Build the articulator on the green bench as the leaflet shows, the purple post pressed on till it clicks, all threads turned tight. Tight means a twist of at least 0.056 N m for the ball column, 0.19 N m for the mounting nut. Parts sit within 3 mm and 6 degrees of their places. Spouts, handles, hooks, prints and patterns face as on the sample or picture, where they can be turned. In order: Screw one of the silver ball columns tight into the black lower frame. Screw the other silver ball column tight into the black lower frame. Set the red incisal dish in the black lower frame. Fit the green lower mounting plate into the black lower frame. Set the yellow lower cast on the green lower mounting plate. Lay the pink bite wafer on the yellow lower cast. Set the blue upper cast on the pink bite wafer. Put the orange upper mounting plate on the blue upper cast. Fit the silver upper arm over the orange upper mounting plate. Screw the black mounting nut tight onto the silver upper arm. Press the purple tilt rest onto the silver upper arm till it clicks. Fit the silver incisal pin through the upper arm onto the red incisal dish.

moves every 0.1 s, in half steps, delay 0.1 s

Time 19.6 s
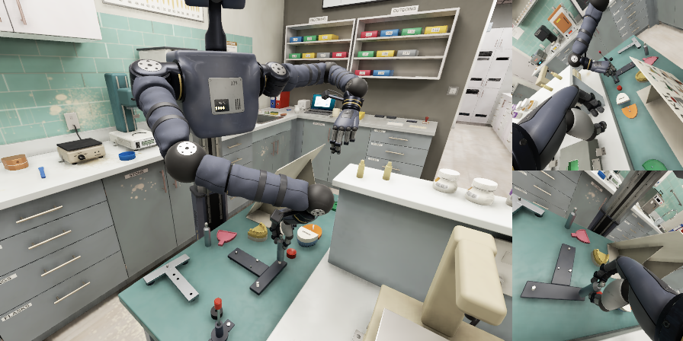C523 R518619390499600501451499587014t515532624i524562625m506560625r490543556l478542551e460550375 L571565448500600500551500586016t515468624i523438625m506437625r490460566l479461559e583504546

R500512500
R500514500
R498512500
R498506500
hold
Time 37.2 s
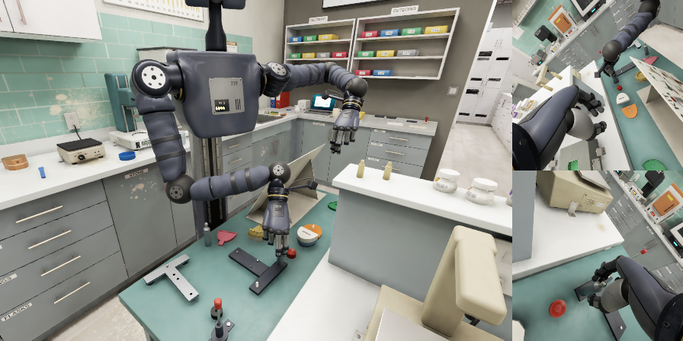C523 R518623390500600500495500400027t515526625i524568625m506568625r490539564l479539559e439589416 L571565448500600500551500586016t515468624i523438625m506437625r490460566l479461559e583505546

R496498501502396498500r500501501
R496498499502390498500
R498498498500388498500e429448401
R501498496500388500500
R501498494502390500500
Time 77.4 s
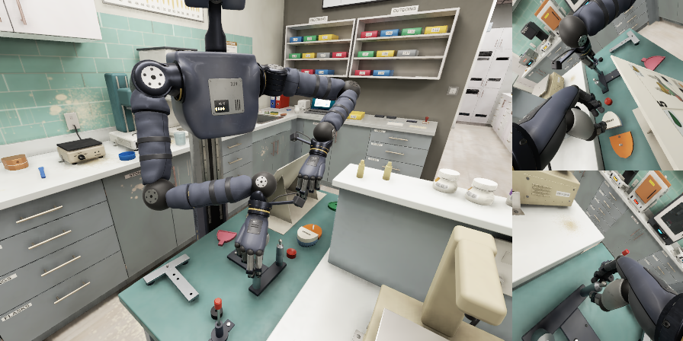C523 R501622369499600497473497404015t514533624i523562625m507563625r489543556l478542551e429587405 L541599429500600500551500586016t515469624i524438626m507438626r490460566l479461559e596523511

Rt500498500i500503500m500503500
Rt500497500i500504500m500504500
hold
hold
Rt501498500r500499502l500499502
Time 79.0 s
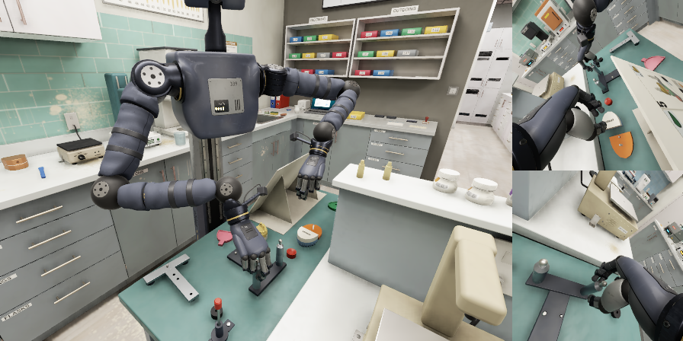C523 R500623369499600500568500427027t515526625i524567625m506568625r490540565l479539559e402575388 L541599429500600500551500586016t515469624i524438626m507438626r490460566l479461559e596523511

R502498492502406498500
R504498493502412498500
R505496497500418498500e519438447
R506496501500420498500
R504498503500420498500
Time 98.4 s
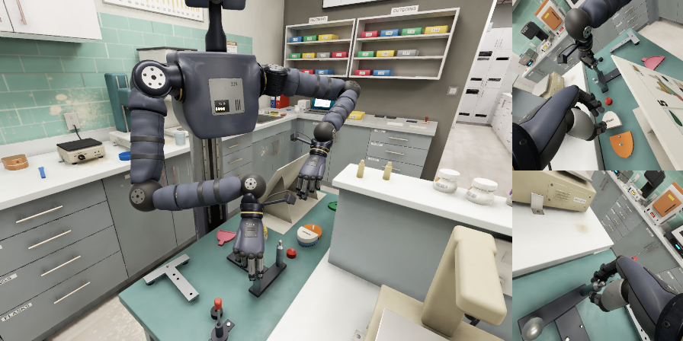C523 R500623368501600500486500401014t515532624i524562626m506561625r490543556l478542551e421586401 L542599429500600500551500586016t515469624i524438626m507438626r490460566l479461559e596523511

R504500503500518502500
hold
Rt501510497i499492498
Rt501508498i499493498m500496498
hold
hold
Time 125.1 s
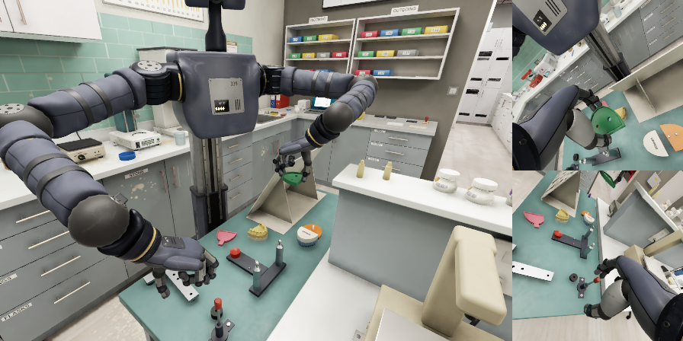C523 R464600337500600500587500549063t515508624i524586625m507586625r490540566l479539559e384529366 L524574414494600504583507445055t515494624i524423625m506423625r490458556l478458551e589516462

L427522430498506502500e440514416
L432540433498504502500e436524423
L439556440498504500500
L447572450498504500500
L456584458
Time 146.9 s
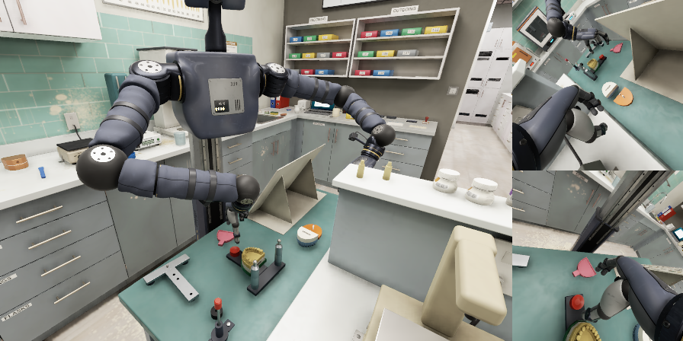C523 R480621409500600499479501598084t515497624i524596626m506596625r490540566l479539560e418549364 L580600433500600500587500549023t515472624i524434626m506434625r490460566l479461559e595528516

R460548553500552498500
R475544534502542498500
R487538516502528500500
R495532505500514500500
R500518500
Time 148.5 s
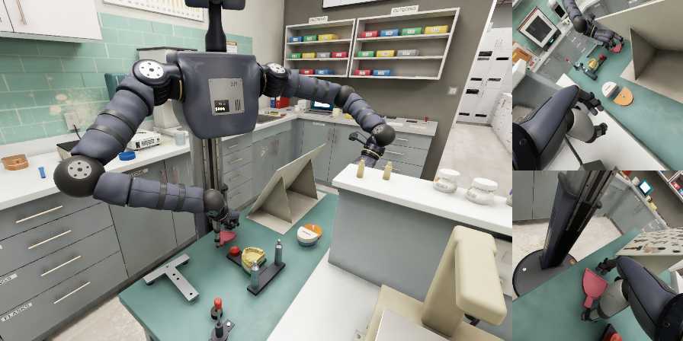C523 R471637422500600500525500597085t515497624i524597626m506596625r490540566l479539560e401557371 L581600433500600500587500549023t515472624i524434626m506434625r490460566l479461559e595528516

hold
R500504500
Rm500501500
Rt500505500i500496500m500495500
hold
Rt500504500i500496500
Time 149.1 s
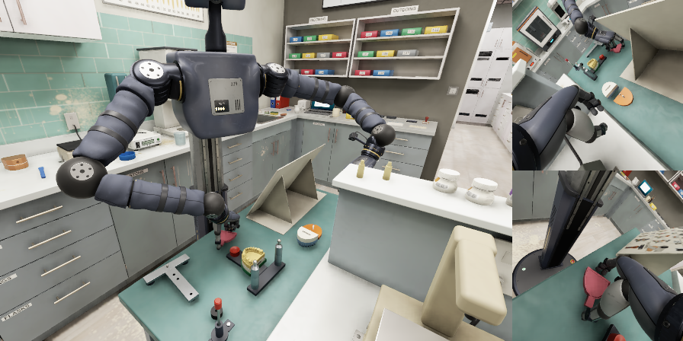C523 R471639422500600500525500597082t515498625i524596626m506595625r490540566l479539560e402558372 L581600433500600500587500549023t515472624i524434626m506434625r490460566l479461559e595528516

Rt500504500i500496500m500494501
Rt500505500i500496500
Ri500496500m500495500
Rt500499500i500501500m500495500
Rt500501500i499500500m501500500
Rt500506500i499498500m500499500r500500499l500500499
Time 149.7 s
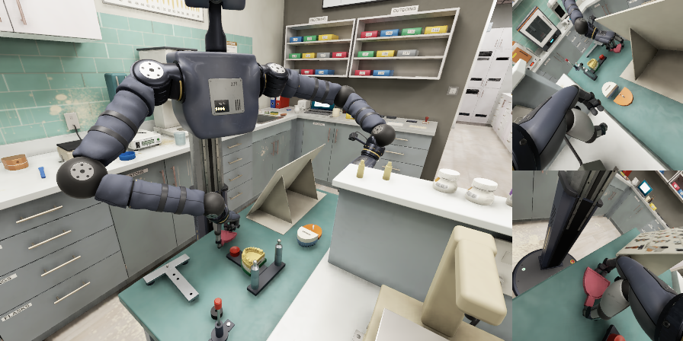C523 R471639422500600501525499597073t515503624i524591625m506590625r490540566l479539560e402558372 L581600433500600500587500549023t515472624i524434626m506434625r490460566l479461559e595528516

Rt500511500i500495500m500496500r500500497l501500497
Rt500512500i500495500m500495500
Ri500494500m500494500r500500497l501501497
Ri499493500m500493500r500500497l501501497
Rt501511500r500500497
Rr500500497l500500498
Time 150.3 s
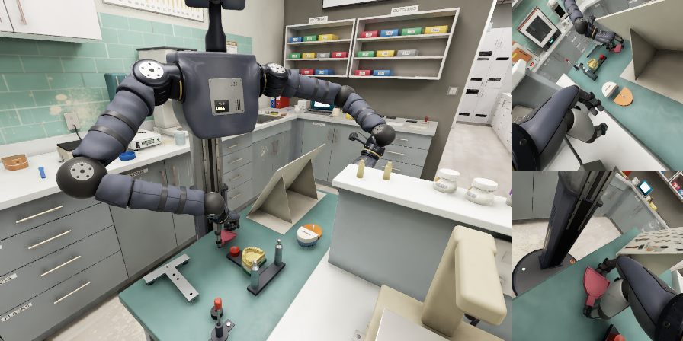C523 R471639422500600500525500597070t515505624i524590625m506590625r490540562l479540556e402558372 L581600433500600500587500549023t515472624i524434626m506434625r490460566l479461559e595528516

R498494498500502500500
R498478498500504500500r500501497l500500498
R499458496500510500500e486476489
R498440491500520500500
R494426478500532500500m500495500r499501499l500501499
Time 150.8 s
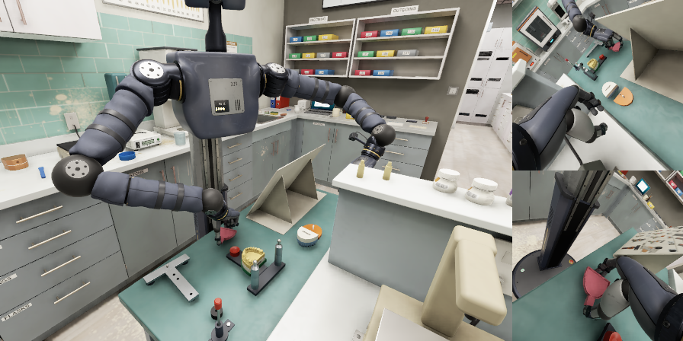C523 R471634422500600501529499596070t515505624i523589625m506589625r490541558l479540553e400556371 L581600433500600500587500549023t515472624i524434626m506434625r490460566l479461559e595528516

R491418463500540500500
R487418444500546500500
R484426431500548500500r500501499l500501499
R483434423500548500500
R484440419500546500500
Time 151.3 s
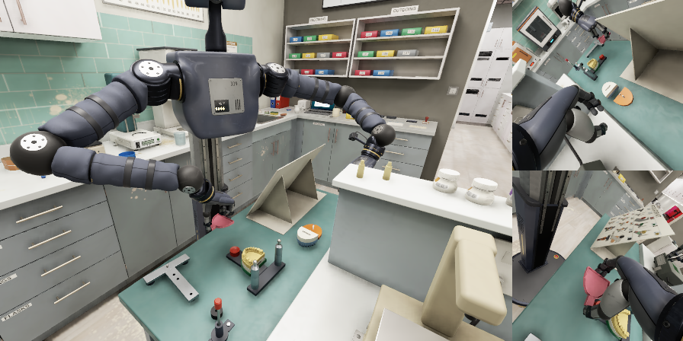C523 R468613410500600500562500579070t515505624i523589625m506590625r490542557l478541551e383541371 L581600433500600500587500549023t515472624i524434626m506434625r490460566l479461559e595528516

R487444416500550500500
R495446415500558500500
R509450428500564502500
R527454446500570502500
R545466471500570500500
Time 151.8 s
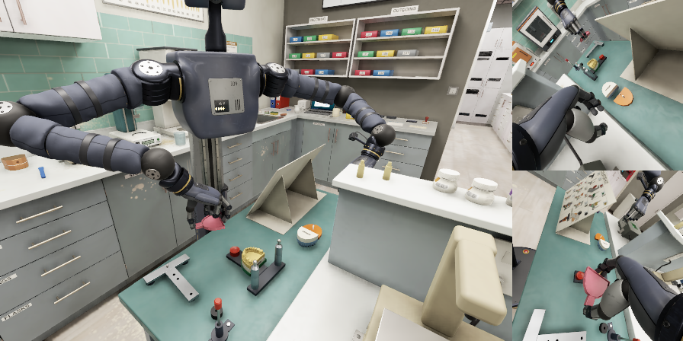C523 R466598388500600500593500538070t515505624i523589625m506590625r490542556l478542551e369528376 L580600433500600500587500549023t515472624i524434626m506434625r490460566l479461559e595528516

R560478496500566500500e537548487
R571492513500566500500e558584486
R579510521500570500500e586612489
R579534524500570500500
R565562524498562500500
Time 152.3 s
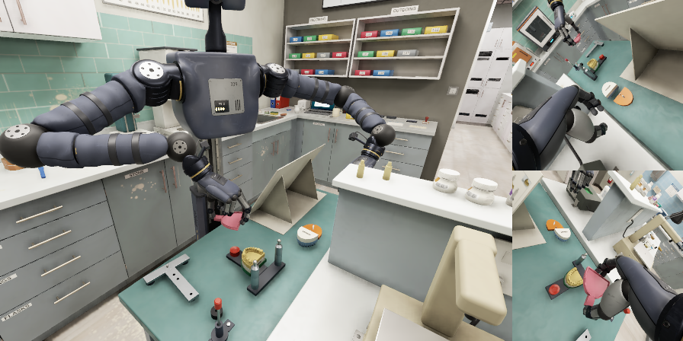C523 R482594387500600500597501475070t515505624i523589625m506590625r490542556l478542551e381543373 L581600433500600500587500549023t515472624i524434626m506434625r490460566l479461559e595528516

R545582520498550500500
R525586515500534500500
R511580508500522500500
R503566505500514500500e510528522
R501550504500508500500
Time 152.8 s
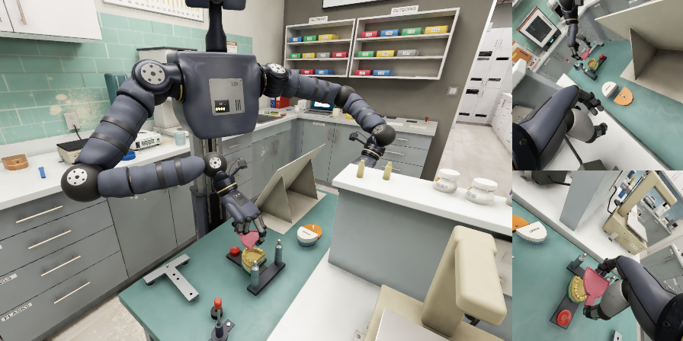C523 R494613390500600500579500438070t515505624i523589625m506590625r490542556l478542551e396566381 L581600433500600500587500549023t515472624i524434626m506434625r490460566l479461559e595528516

R502536500
R500526500
R500514502
hold
R498500500
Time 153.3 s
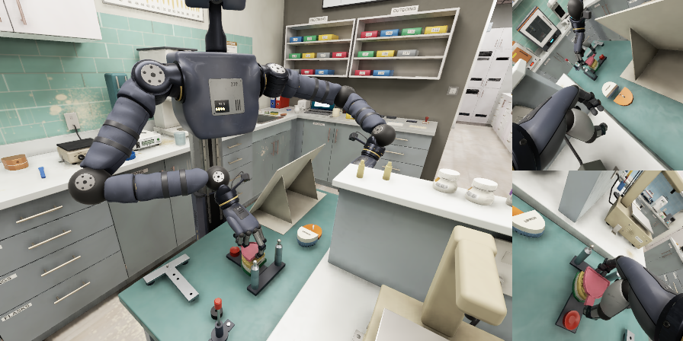C523 R494622391500600500577500436070t515505624i523589625m506590625r490542556l478542551e397569383 L581600433500600500587500549023t515472624i524434626m506434625r490460566l479461559e595528516

Rt500511500i501494500r500501500
hold
hold
hold
R502502502496502501500
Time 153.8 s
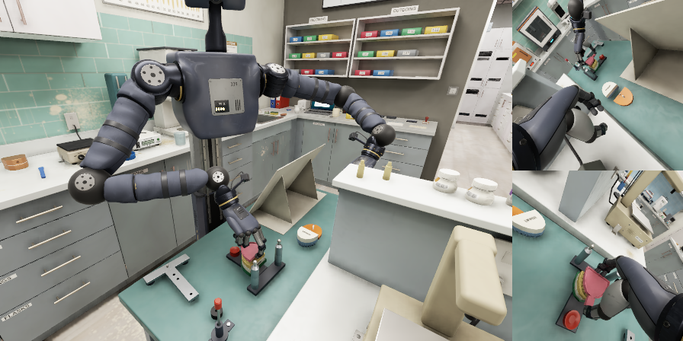C523 R494622391500600500577500436070t515505624i525589625m506590625r490543556l478542551e397569383 L581600433500600500587500549023t515472624i524434626m506434625r490460566l479461559e595528516

R501504504493502503500
R501508504
R502510502498500502500
R500510500
R500508500t500508500i499496500m499496499
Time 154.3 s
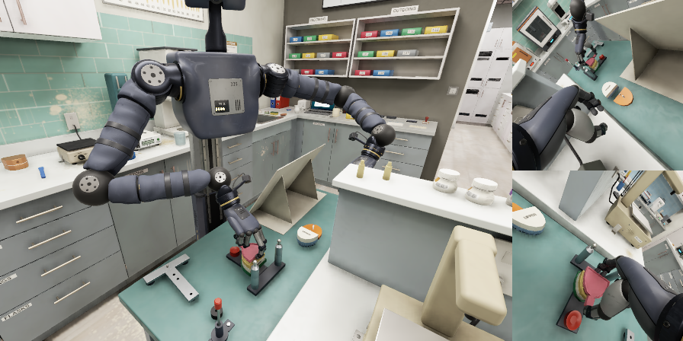C523 R494624391499600497576499435070t515505624i525589625m506590625r490543556l478542551e398571384 L581600433500600500587500549023t515472624i524434626m506434625r490460566l479461559e595528516

R500506500t500503500i500499500m500499500
Rt500499500i500501500m500501500
Rt500498500i500502500m500502500
Rt500497500i500503500m500503500
Rt500496500i500504500m500504500
Rt500496500i500504500r500499502l500499504
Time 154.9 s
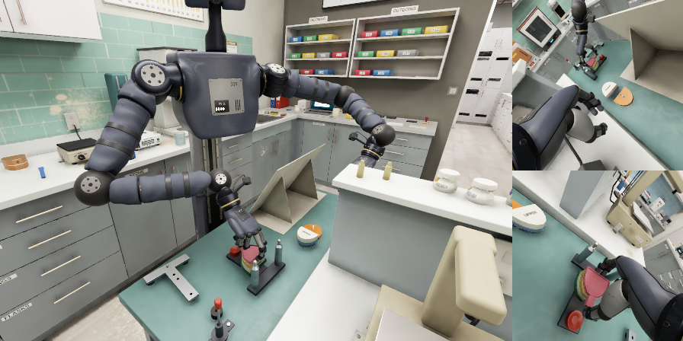C523 R494625391498600497576499435075t515502624i524592625m506592625r490543556l478542551e398571385 L581600433500600500587500549023t515472624i524434626m506434625r490460566l479461559e595528516

Rm500502500r500498506l500499503
Rr500499504l501498506
Rl500499503
Ri499500500r500500502l500500503
Rl500500502
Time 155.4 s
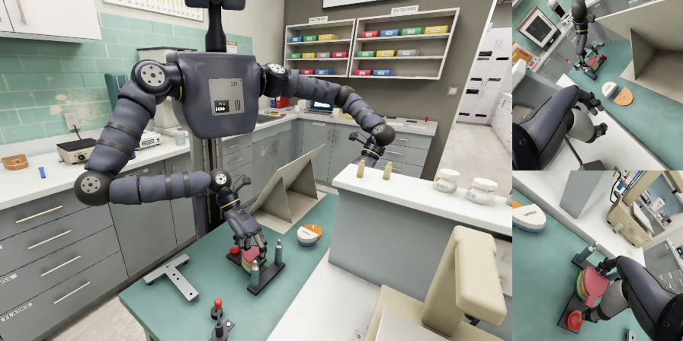C523 R494625391498600497576499435082t515498624i524596625m506595625r490541561l478539556e398571385 L581600433500600500587500549023t515472624i524434626m506434625r490460566l479461559e595528516

Rr500500502
Rr500500502l501500501
Rr500500502l501500501
R500498500r500500502 L500500502500502500500
R500484500 L507500514500510500500
R500470500500498500500r500499501 L516500530500522500500
R501458504500486500500r500499501 L529500549500538500500
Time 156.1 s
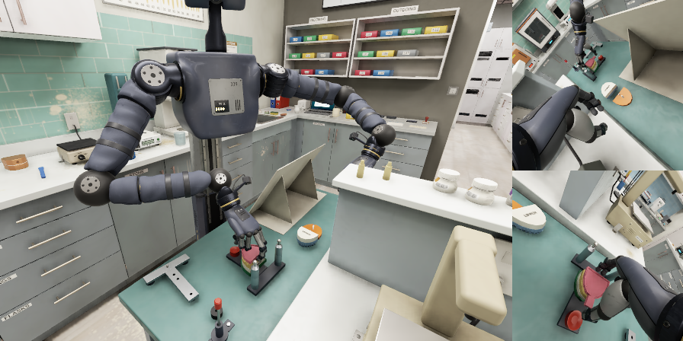C523 R494624391498600497576499435082t515498624i523596625m506595625r490541565l479539559e398571385 L581600434500600500589500546023t515472624i524434626m506434625r490460566l479461559e594528517

R504454511500470500500t500505500i500494500m500496500 L536500563500554500500
R514460530500450500500t500506500m500495500e501462464 L539500567500564500500e503492496
R524474552502432500500t500506500i500494500m500495500 L538500565500568500500
R539490567504426501500t500505500i500496500m500495500 L538500563500568500500
R554506575504424501500t500505500i500496500m500498500r500500499 L538500565502566500500
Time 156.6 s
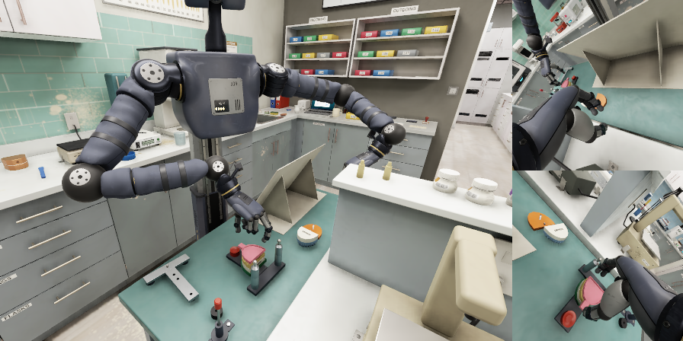C523 R497614397500600496594499466072t515503624i523590625m506590625r490540566l479539559e399563377 L590599450500600499600500499023t515472624i524434626m506434625r490460566l479461559e595527517

R574516568502424500500t500502500i500499500m500498500r499500500 L538500563502560498500
R593520556502426500500r500500501 L533500556502550498500
R606522542504432501500r500500501e632470472 L526500542502532500500
R608522529504438501500 L517500528500518500500
R604522520502444500500 L509502514
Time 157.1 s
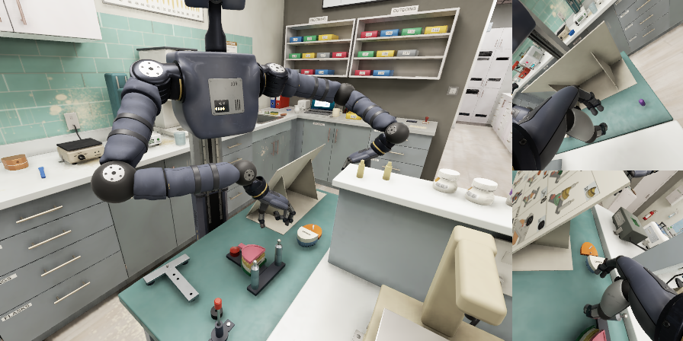C523 R518618413500600499594501533065t515507624i523587625m506587625r490540566l479539559e425559370 L599599465499600500588500452023t515472624i524434626m506434625r490460566l479461559e595526518

R597522516502450500500
R577522514502458498500
R555522509500468498500 L498498500
R529522506500480498500 L498498500500502500500
R512522502500490498500
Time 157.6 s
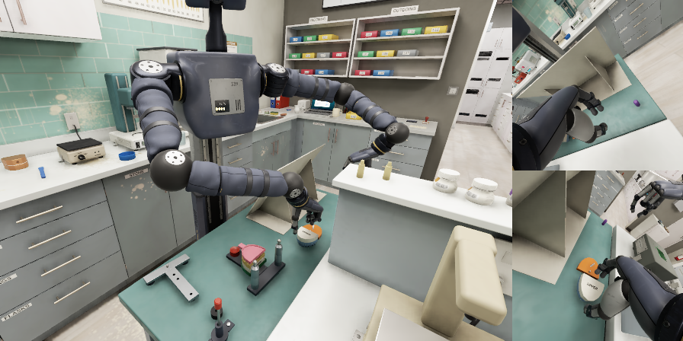C523 R541624417500600500572500569065t515507624i523587625m506587625r490540566l479539559e453554374 L601600467500600499586500449023t515472624i524434626m506434625r490460566l479461559e594526519

R502516500
hold
hold
hold
hold
R498514498
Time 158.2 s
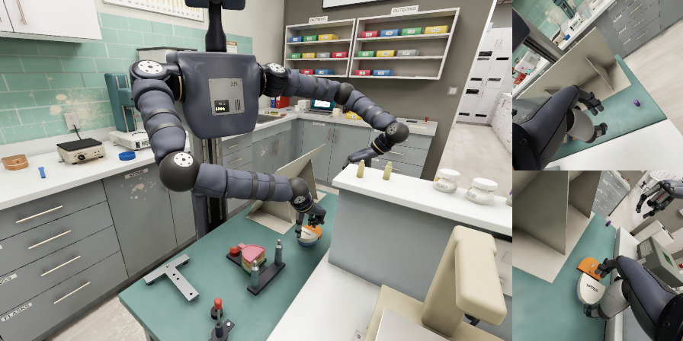C523 R543627418500600500569500572065t515507624i523587625m506587625r490540566l479539559e455556377 L600600467500600499586500448023t515472624i524434626m506434625r490460566l479461559e594526519

R498530498500498500500
R500534500
R500528500
R500516500
hold
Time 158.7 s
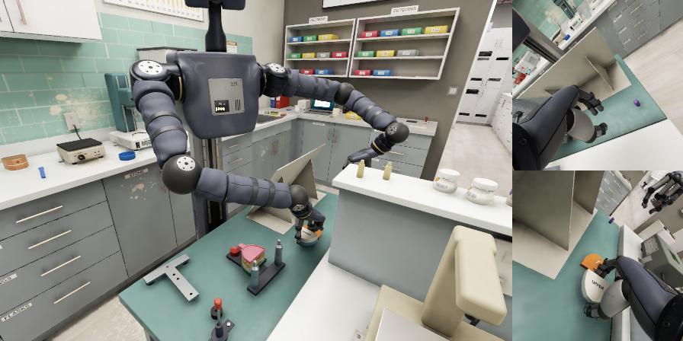C523 R542633417500600500568500573065t515507624i523587625m506587625r490540566l479539559e456559379 L600600467500600499586500448023t515472624i524434626m506434625r490460566l479461559e594526519

hold
Rt500505500i500495500m500496500
Ri500494500m500495500
Rt500505500i500494500m500495500
Rt500505500i500495500m500495500
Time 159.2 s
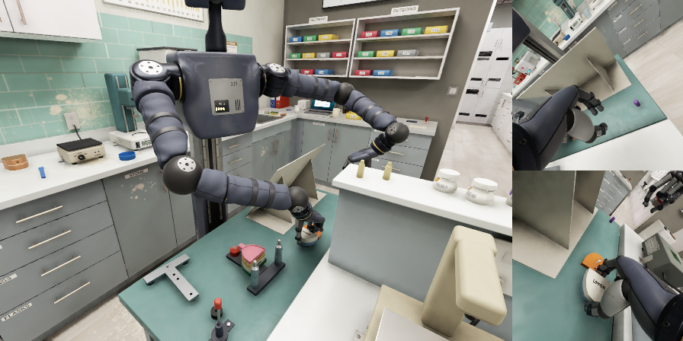C523 R543634417500600500568500573057t515511624i523582625m506583625r490540566l479539559e456560380 L600600467500600499586500448023t515472624i524434626m506434625r490460566l479461559e594526519

Ri500495500m500495500
Rt500499500i500501500m500495500
Rt500505500i500498500m500499500r500500499
Rt501513499i500495500m500496499r500500497l500500498
Rt501522497i499490499m500493498
Rm500491498r500500497l501500497
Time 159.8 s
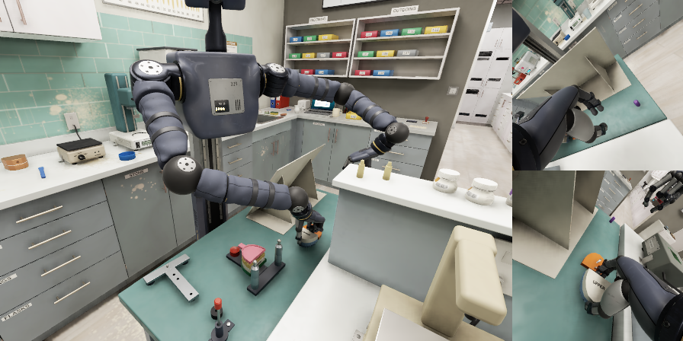C523 R543634417500600500568500573052t515513624i524580625m506580626r490540565l479540559e456560380 L600600467500600499586500448023t515472624i524434626m506434625r490460566l479461559e594526519

Rt501521497i499489499m500489498r500500497
Rr500500497l501501498
Rr500500497l500500498
Rt502521496r500500497l500500498
hold
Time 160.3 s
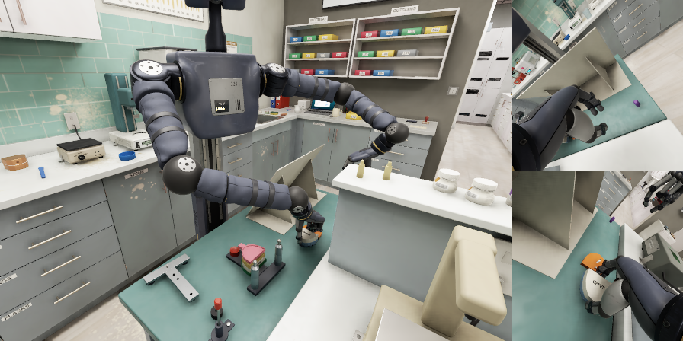C523 R543634417500600500568500573050t515514624i523579625m506579625r490540561l479540555e456560380 L600600467500600499586500448023t515472624i524434626m506434625r490460566l479461559e594526519

R500498500r500501497l500501498
R500484500500502500500
R500466500500504500500
R498444500500512500500r500501499l500501499e494468472
R495428495500520500500e487458463
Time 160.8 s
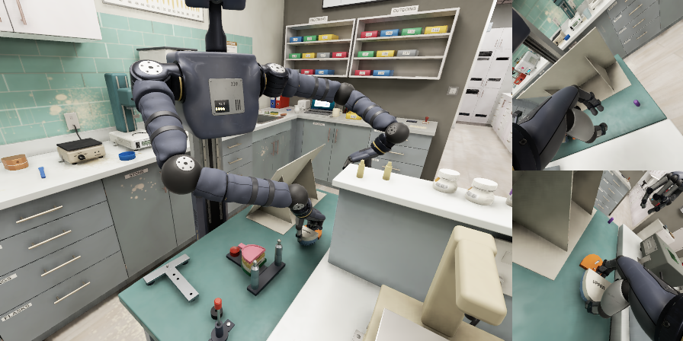C523 R543631418500600500569500572050t515514624i524579626m507579626r490541557l479541552e455558378 L600600467499600499586500448023t515472624i524434626m506434625r490460566l479461559e594526519

R488414489500530500500
R481406484500538500500r499501499
R471406474500546500500
R459416463502552500500
R446430454502558500500
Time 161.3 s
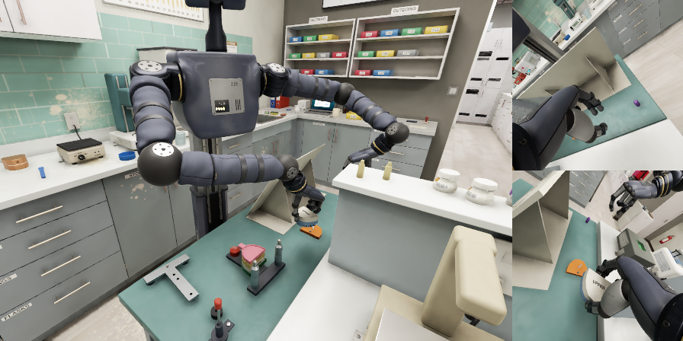C523 R539608414500600499588500548050t515514624i524579626m507579626r490542556l478542551e447547367 L600600467499600499586500448023t515472624i524434626m506434625r490460566l479461559e594526519

R435444448500562502500
R423460447500562502500
R416474450502562500500
R412490453502562500500
R409504457500562502500
